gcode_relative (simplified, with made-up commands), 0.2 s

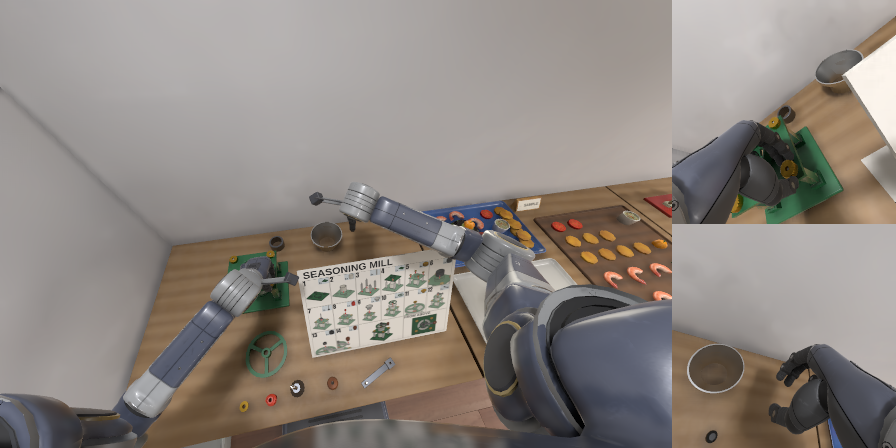R 523 -139 222, 0 0 -100, 93 -37 0, 32, tips 15 23 124, 24 70 125, 6 70 126, -10 40 66, -21 39 60. L 411 136 136, -1 0 -100, -100 -2 1, 21, tips 15 -28 125, 24 -63 126, 6 -64 126, -10 -40 66, -22 -40 59. Base. Camera 108 -13 763, 61 -10 -79, -17 -99 0

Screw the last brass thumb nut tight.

T1 G91 G1 X0.0 Y0.0 Z0.0 A0.0 B0.0 C0.0 S31.5
T2 G91 G1 X0.2 Y-0.4 Z0.3 A0.0 B0.0 C-6.1 S4.4
T2 M100 (thumb) 0.6 -10.5 -2.3
T2 M100 (index) -0.2 0.4 -1.0
T2 M100 (middle) 0.6 6.2 -1.1
T2 M100 (ring) 0.0 0.1 -1.5
